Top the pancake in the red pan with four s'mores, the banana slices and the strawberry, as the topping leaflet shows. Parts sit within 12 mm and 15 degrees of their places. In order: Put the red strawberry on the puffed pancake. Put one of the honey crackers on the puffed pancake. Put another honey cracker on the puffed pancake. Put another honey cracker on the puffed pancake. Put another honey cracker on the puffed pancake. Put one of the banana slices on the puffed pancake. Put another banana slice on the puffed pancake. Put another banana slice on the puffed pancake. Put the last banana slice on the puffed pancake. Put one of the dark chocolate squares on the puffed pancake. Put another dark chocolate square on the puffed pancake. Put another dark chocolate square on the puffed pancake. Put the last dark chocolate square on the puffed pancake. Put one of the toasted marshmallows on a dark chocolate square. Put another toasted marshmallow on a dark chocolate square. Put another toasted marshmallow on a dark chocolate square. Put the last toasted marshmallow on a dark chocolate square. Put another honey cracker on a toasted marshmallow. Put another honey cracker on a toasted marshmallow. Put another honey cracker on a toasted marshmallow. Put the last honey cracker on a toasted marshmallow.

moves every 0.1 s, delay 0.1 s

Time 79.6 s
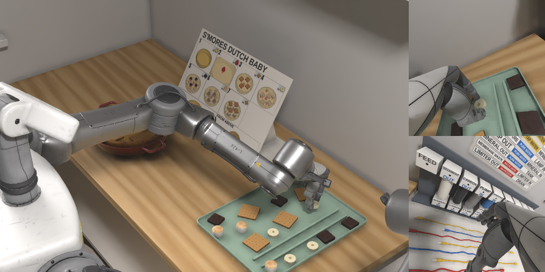C535 R611729463500600500597500524104t509490633i525612635m507613635r489613631e540699385 L570775575500600500444500417010t516468634i516431635m507452570r489454562e472710587

Lt500494499
L498494501t500494499e502496498
L498484501t500494499e502490499
L490476507t500494498e494485509
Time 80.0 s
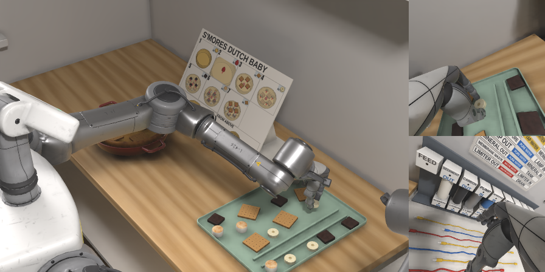C535 R611729463500600500597500524104t509490633i525612635m507613635r489613631e540699385 L570774575500600500444501417010t516468634i516431635m507452570r489454562e472709587

L478472518t499494498
L466475530500498501500t499494498
L459484535499497501500t499494499
L456493537499495501500t499494499e466492532
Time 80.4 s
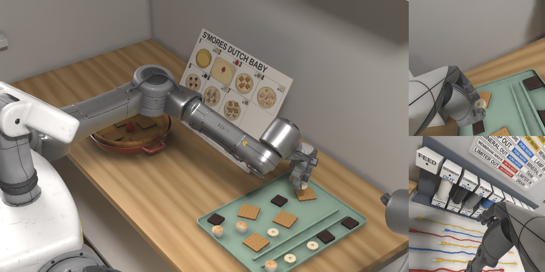C535 R611729463500600500597500524104t509490633i525612635m507613635r489613631e540699385 L560763583500600501446501416010t516468634i516431635m507452570r489454562e465702596

L456497538500495501500t499494499i501505499
L456498538500494501500t499493498
L456499538500494500500t499494498
L455500538500494501500t499493498i501507498e461497523
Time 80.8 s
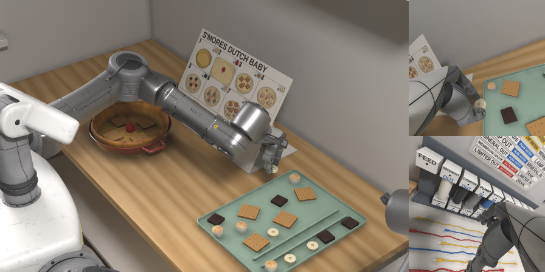C535 R611729463499600500597500524104t509490633i525612635m507613635r489613631e540700385 L542762598501600500452501412010t516467634i517431635m507452570r489454562e448700610

L456500538500494501500t499493498e461493520
L456500538499494501500t499493498e461492517
L456501538499494501500t499493499
L456499537500495501500t499493499
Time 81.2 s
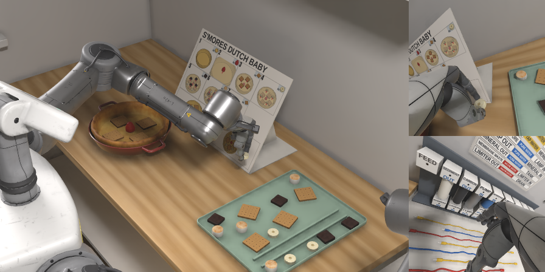C535 R611729463499600500597500524104t509490633i525612635m507613635r489613631e540699385 L523763614500600500460500408010t516467634i517431635m507452570r489454562e430697619

L457499537500495500500t499493499
L457499537500494500500t499493498
L456499537500494500500t499493498e463491505
L457499537500494501500t499493498e461489504
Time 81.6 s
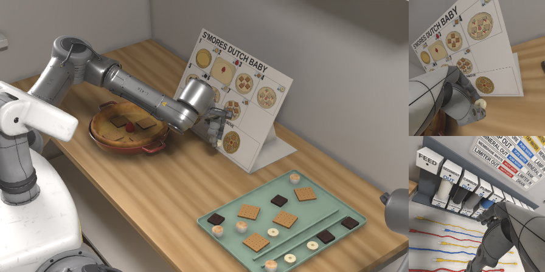C535 R611729463500600500597500524104t509490633i525612635m507613635r489613631e540699385 L505763630500600500467500405010t516468634i517431635m507452570r489454562e411695623

L457499537500494501500t499493498e463491502
L457499536500495501500t499493498e465491500
L457499536500495500500t499493498
L457500536500494500500t499493498
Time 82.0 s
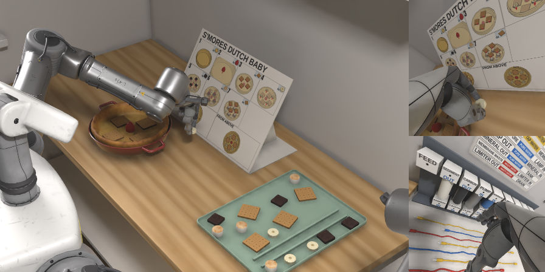C535 R611729463500600500597500524104t509490633i525612635m507613635r489613631e540700385 L486763646500600500475500403010t516468634i517431635m507452570r489454562e394690624

L457502536501494500500t499493498
L458505536501495500500t499493498
L459509535500496500500t499493498
L465516529500497500500t499493498
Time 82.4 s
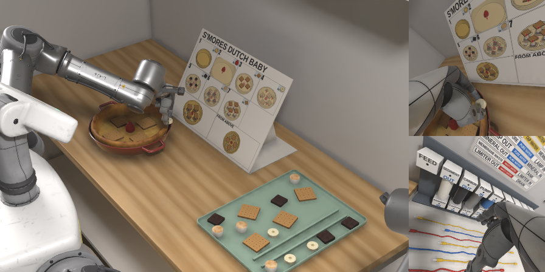C535 R611729463500600500597500524104t509490633i525612635m507613635r489613631e540700385 L468764661500600500483500402010t516467634i517431635m507452570r489454562e379687622

L473523522t499493499
L484526513t499493499
L492525505t499493498
L498520500t499492498e508508503
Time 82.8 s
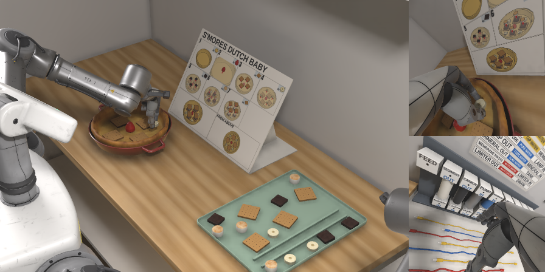C535 R611729463500600500597500524104t509490633i525612635m507613635r489613631e540700385 L458774669500600500485500401010t516468634i517431635m507452570r489454562e374689621

L500514498t499493498
L499507499t499496499i500503499
Lt500500501i500501500
Lt500501500i500499500
